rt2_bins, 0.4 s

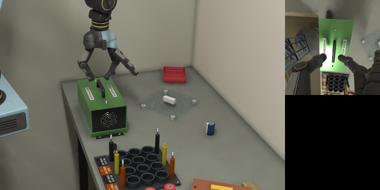R 495 58 182, -4 1 -100, 97 -22 -4, 35, tips 0 -31 176, 30 124 157, 0 28 178, -30 124 157. Base. Camera -180 -1329 922, 46 75 -47, 86 -52 2

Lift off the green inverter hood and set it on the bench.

0 128 128 127 128 128 126 196 128 128 128 128 128 128 128 128 128 128 128 128 128 128 128
